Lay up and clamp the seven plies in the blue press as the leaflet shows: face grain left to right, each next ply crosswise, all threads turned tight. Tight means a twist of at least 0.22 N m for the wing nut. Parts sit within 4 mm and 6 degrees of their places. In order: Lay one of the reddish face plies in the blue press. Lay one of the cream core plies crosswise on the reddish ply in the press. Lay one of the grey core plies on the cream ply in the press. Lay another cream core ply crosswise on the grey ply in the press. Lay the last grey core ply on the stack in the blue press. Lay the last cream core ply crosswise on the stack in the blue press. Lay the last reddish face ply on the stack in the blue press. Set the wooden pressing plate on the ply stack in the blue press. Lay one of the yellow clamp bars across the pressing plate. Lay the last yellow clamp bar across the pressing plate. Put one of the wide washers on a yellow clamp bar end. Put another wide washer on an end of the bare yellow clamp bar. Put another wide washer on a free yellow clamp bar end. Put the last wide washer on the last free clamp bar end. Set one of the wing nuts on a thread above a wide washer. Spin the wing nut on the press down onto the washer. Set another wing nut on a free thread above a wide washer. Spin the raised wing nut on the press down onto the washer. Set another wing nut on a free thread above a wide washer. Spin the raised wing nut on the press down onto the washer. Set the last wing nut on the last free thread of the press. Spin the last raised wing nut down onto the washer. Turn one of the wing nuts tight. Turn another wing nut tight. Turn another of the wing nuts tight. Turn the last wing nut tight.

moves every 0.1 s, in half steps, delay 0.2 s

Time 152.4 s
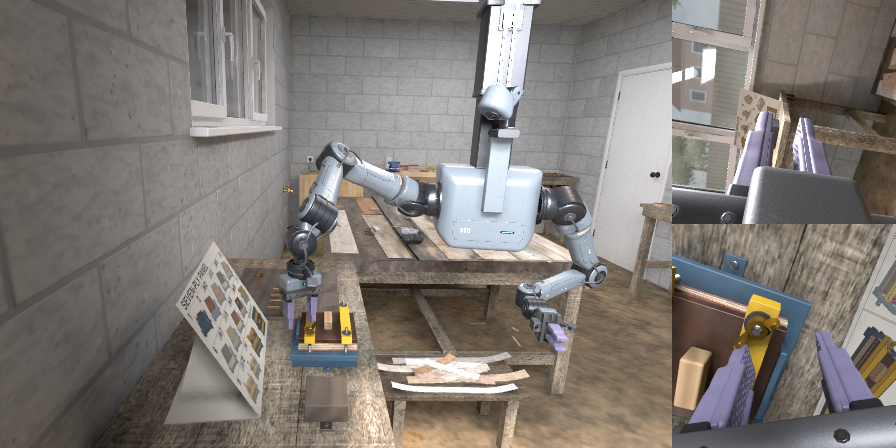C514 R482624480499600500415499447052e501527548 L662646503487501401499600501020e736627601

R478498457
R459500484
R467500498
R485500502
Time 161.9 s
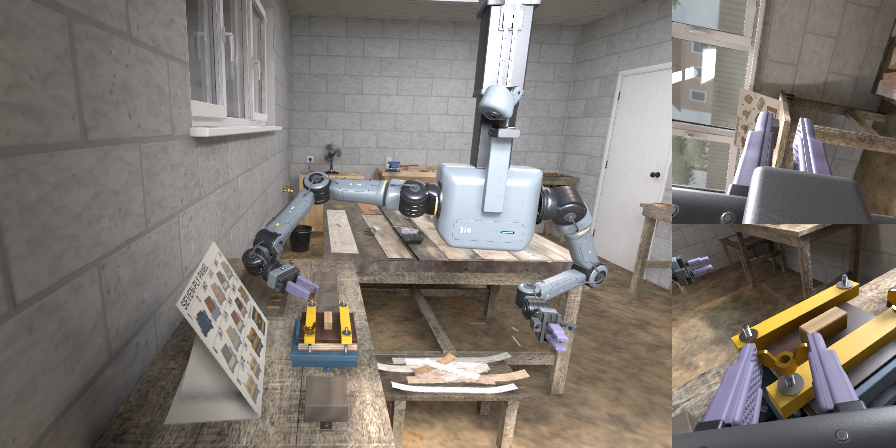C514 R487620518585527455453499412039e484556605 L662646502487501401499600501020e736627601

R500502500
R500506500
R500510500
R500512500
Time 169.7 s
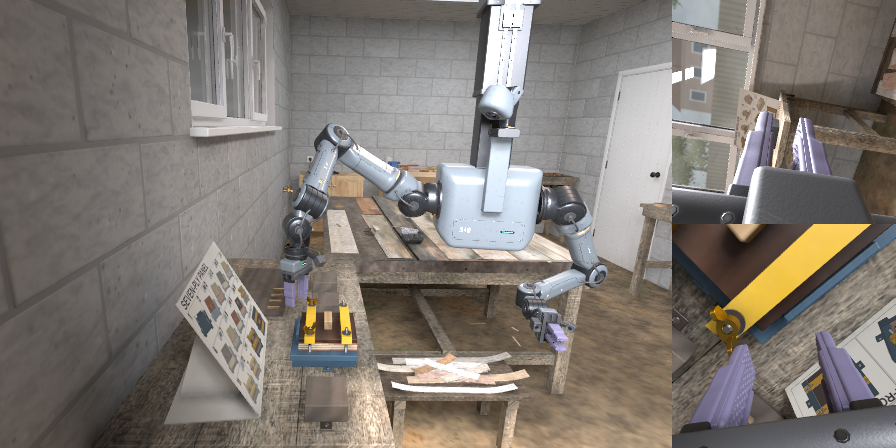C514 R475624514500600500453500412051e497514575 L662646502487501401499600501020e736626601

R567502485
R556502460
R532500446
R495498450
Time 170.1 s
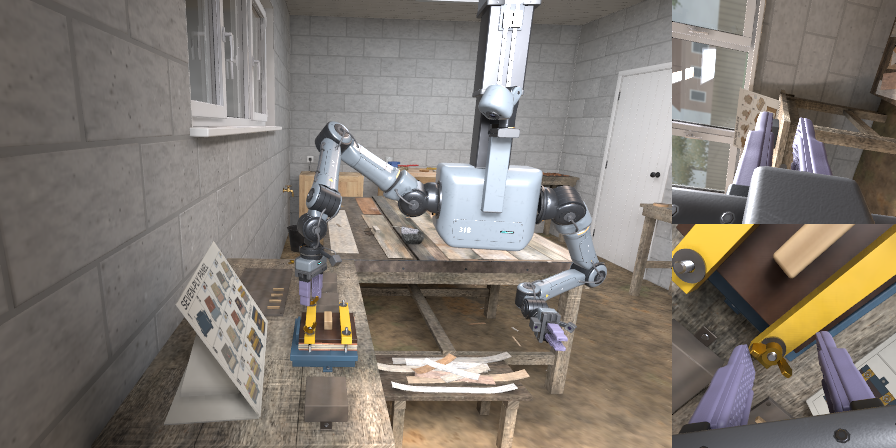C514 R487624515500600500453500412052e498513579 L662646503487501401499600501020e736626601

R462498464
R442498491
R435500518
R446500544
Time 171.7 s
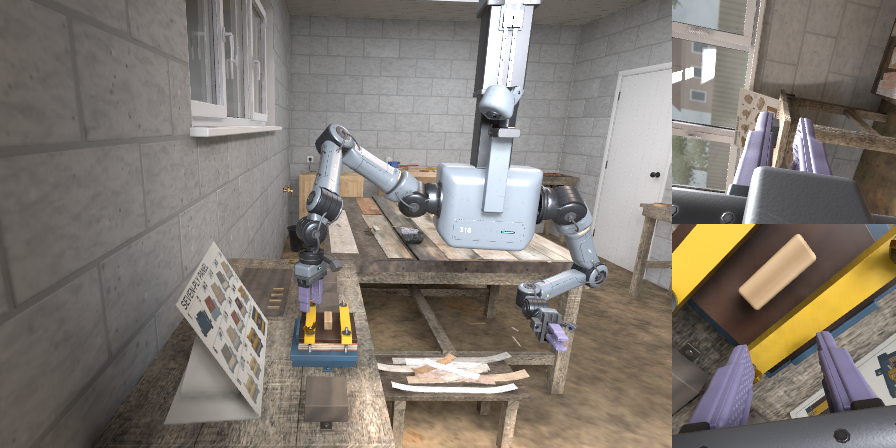C514 R484624507500600500453500412052e498514571 L662646503487501401499600501020e736626601

hold
R499478503500502500503
R497460511500506500500
R490460547501522502500
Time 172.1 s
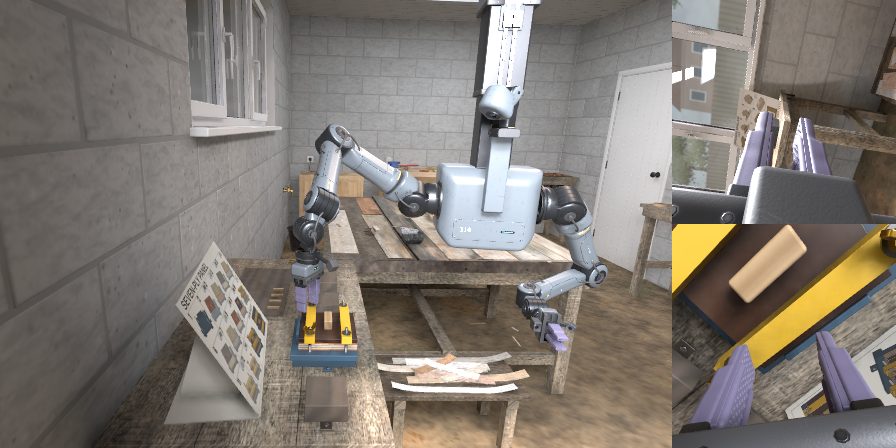C514 R483624507500600500453500412052e498515570 L662646503487501401499600501020e736626601

R482472588502540503500
R477488616505554504500
R474500631505562504500
R474508634506564503500
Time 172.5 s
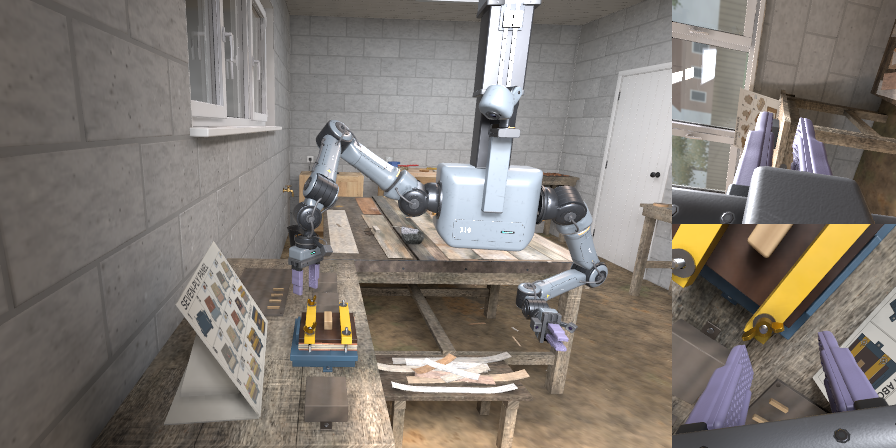C514 R480616520499600501435500424055e498511582 L662646502487501401499600501020e736626601

R475512633506562503500
R474514634506564503500
R475516635508564502500
R476518634507562501500
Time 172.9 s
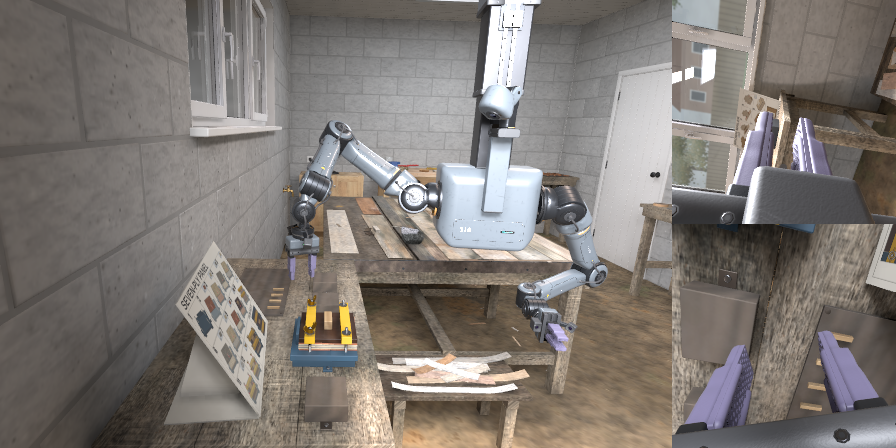C514 R475618549497600506407500463055e499511604 L662646502487501401499600501020e736626601

R475520633507562501500
R475520633506562499500
R475520633506562499500
R477520632506562499500
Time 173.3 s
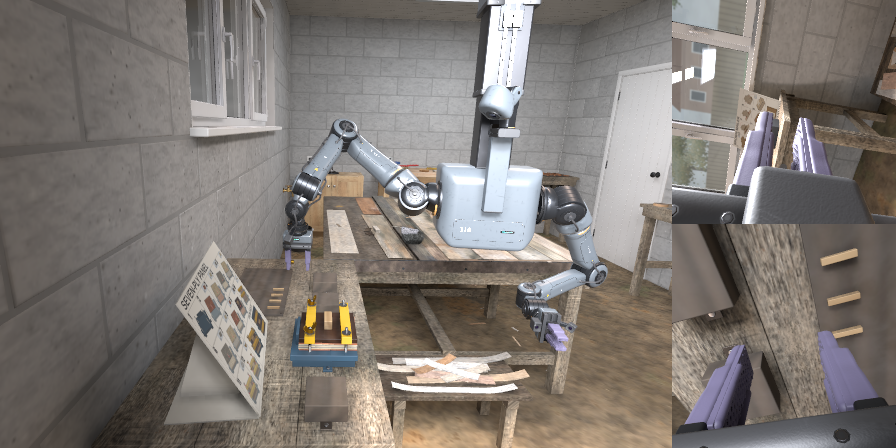C514 R469622578501599511401500510055e505510618 L662646503487501401499600501020e736626601

R476522630508562498500
R476522630507562496500
R478524629505562497500
R478524629505562497500
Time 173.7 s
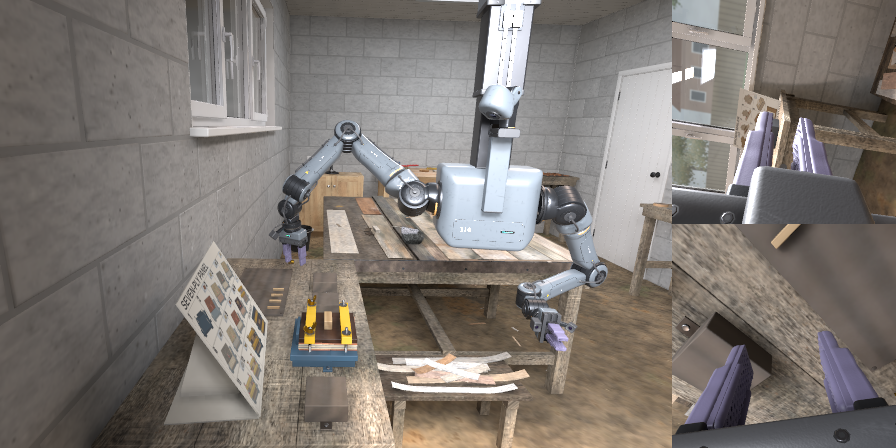C514 R464627607509599513417500555055e510511627 L662646503487501401499600501020e736626601

R478524629504562495500
R477524627504562495500e485548527
R476524626504562495500e481556524
R478526625504560495500e476564518
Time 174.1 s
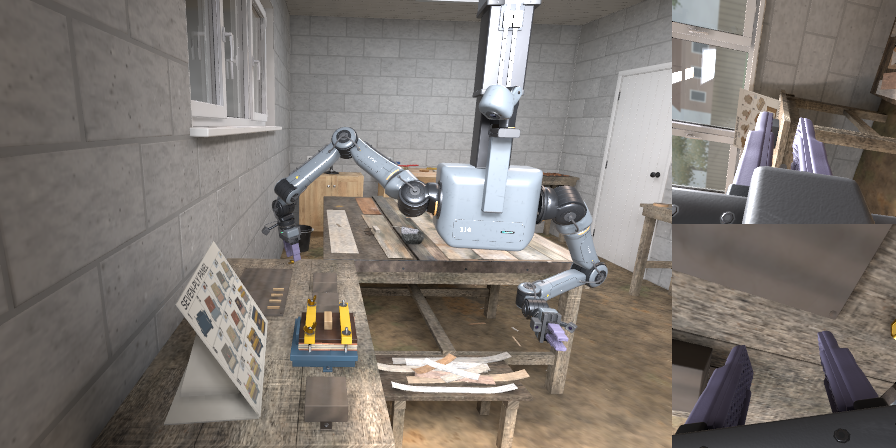C514 R459632636519598509452501588055e509517633 L662646503487501401499600501020e736626601

R478524617502558495500
R483520592501546497500
R485514563502530499500
R491508533502516499500
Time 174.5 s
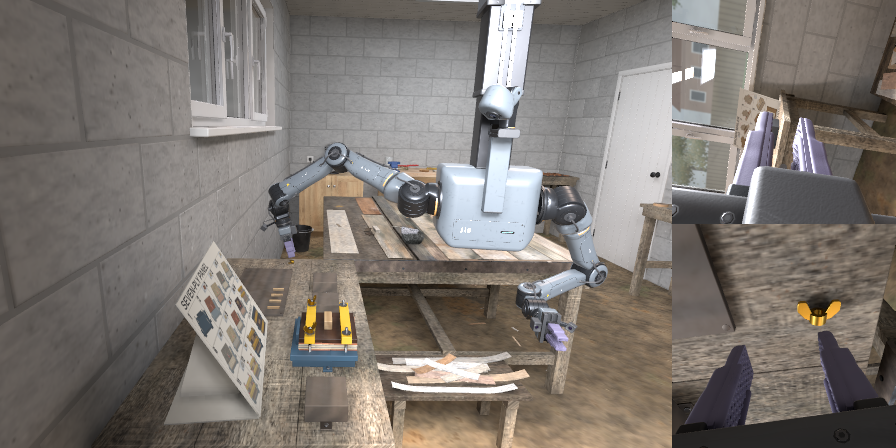C514 R454638662525597501495501600055e503531637 L662646503487501401499600501020e736627601

R497502511
hold
R500500500500500500500
hold
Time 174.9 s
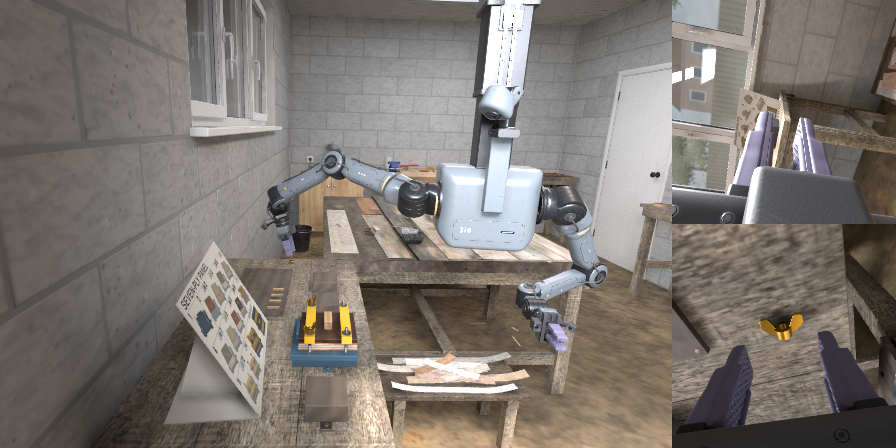C514 R453639668526597499506500600055e500538637 L662646502487501401499600501020e736627601

hold
R500518500
R500536500500498500500
R502540499
R500532500
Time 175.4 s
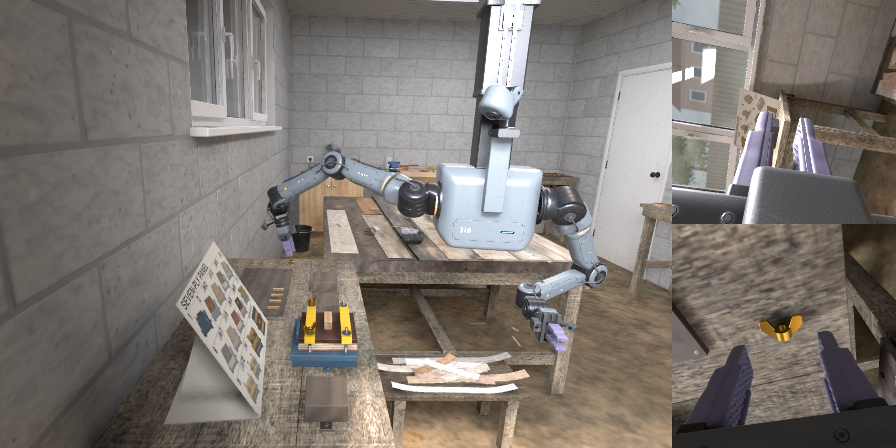C514 R453640669526597498506500600055e500539637 L662646503487501401499600501020e736627601

R498528501
R500522500
R500512500
R500504500
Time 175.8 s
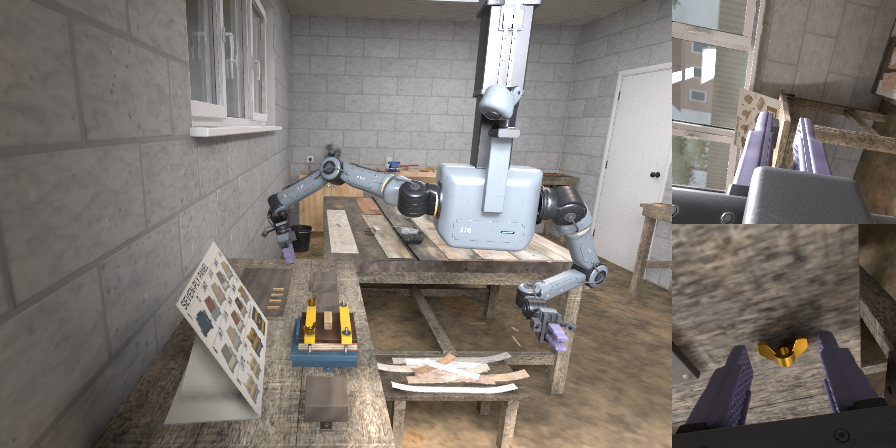C514 R453648669526597499505500600055e499544637 L662646503487501401499600501020e736627601

hold
R500500500500500500460
R500500500500500500460
R500500500500500500460
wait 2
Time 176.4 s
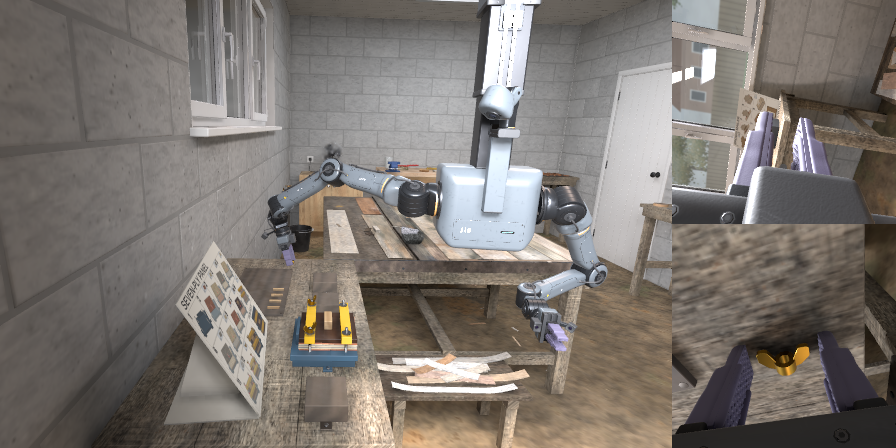C514 R453650668526597499505500600055e499545637 L662646503487501401499600501020e736627601

R500500500500500500460
hold
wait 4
R499482498501498502500
R502466492500496504500
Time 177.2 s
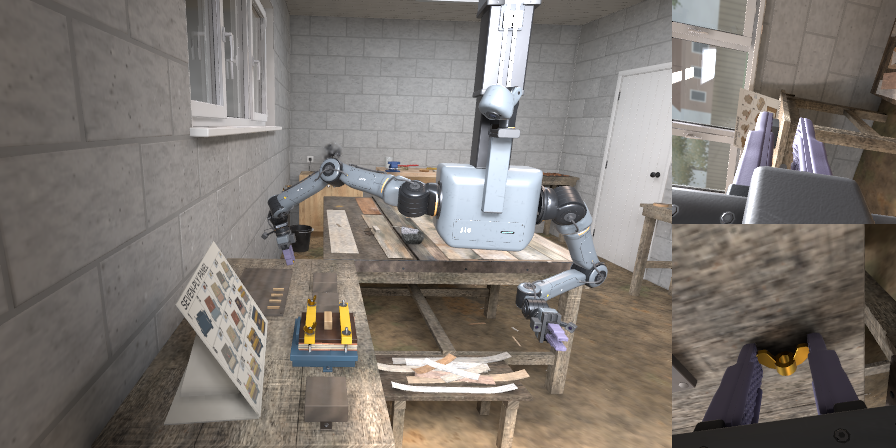C514 R453650668526597499505500600039e499545637 L662646503487501401499600501020e736627601

R514462463500484512500e545440535
R523466430498470522500
R529468404496458530500
R531470391492452532500
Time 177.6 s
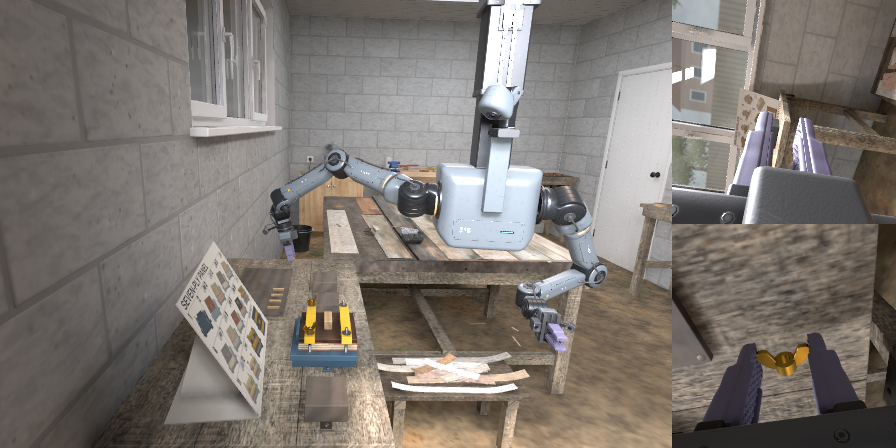C514 R455643663519598501496500600039e504537641 L662646503487501401499600501020e736626601

R527476400491458528500e560422501
R521482419492466523500e520406445
R522486428490470519500e495406413
R526486424487470518500e488418404
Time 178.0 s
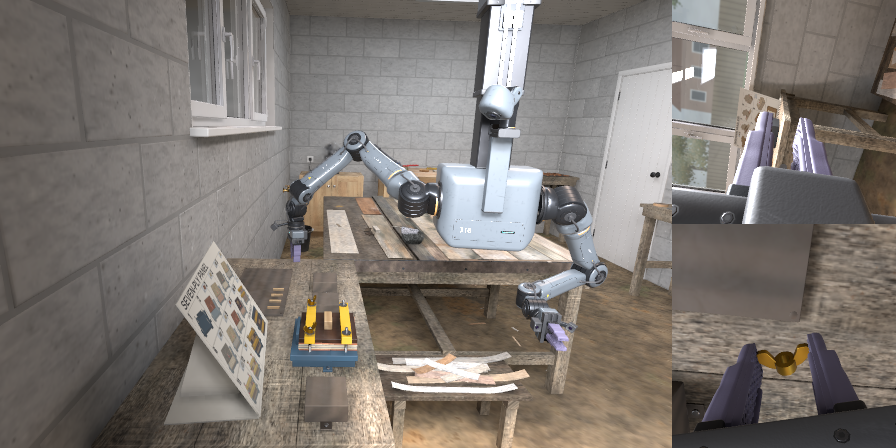C514 R461637642496600500465499594039e521520648 L662646503487501401499600501020e736627601

R533484404483462523500e487430395
R539482385478452526500e487446395
R543478375473448526500e489464415
R544476370471448525500e492480445
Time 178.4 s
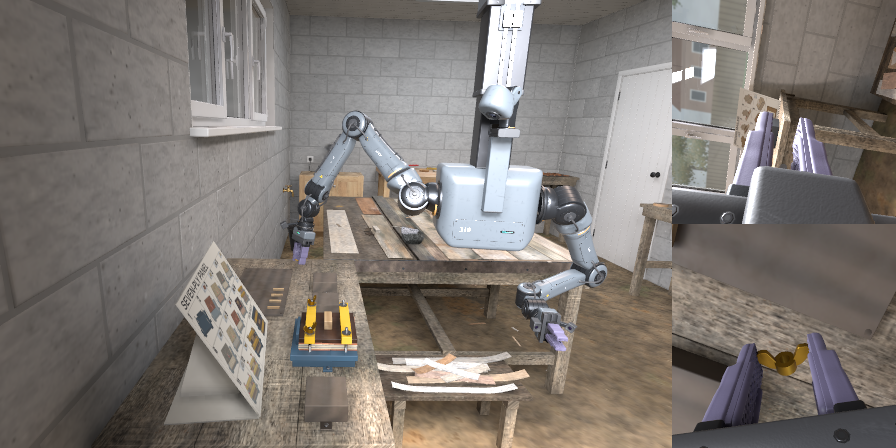C514 R466633622481597487441499580039e519501627 L662646503487501401499600501020e736626601

R546476369470446524500e483496457
R547476371466446521500e467510450
R548478368463446516500e452524442
R552478368461446512500e447534447
